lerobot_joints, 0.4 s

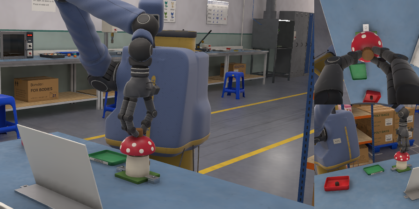R joints 134 -2 -112 98 -59 40 -144, 633 230 965, 0 0 -100, 92 -39 0, 21, tips 0 -22 175, 15 23 178, -15 21 177. Torso joints 459. Camera 1955 882 1309, -90 -40 -17, -41 91 3
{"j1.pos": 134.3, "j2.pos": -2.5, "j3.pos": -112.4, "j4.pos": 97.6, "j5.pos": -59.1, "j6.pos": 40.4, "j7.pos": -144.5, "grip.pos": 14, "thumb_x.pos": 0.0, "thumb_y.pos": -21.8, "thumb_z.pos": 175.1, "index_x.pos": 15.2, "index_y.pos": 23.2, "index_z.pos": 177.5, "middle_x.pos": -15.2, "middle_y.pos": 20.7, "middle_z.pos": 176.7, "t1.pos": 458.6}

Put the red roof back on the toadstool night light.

{"j1.pos": 133.4, "j2.pos": -2.4, "j3.pos": -112.1, "j4.pos": 97.8, "j5.pos": -59.5, "j6.pos": 39.6, "j7.pos": -139.8, "grip.pos": 4, "thumb_x.pos": 0.0, "thumb_y.pos": 6.8, "thumb_z.pos": 161.2, "index_x.pos": 15.2, "index_y.pos": -2.7, "index_z.pos": 166.6, "middle_x.pos": -15.2, "middle_y.pos": -0.2, "middle_z.pos": 168.7, "t1.pos": 457.9}
